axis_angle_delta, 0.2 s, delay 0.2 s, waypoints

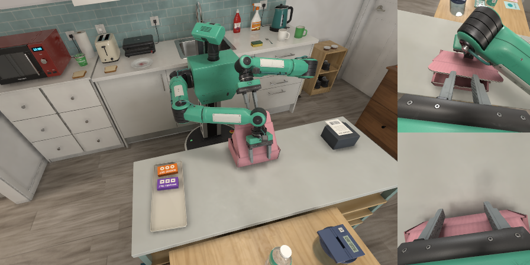R 747 27 67, 37 0 -93, -1 -100 0, 76. L 566 46 243, 71 -2 -70, -2 -100 1, 30. Base. Camera 1289 -339 842, -72 11 -69, 23 97 -8

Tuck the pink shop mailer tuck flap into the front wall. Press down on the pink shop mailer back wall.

right position: 0.0 0.0 0.0; rotation: -0.06 -0.99 0.11 0.5
left position: 0.1 0.0 -1.0
base: 0.0 0.1 0.0
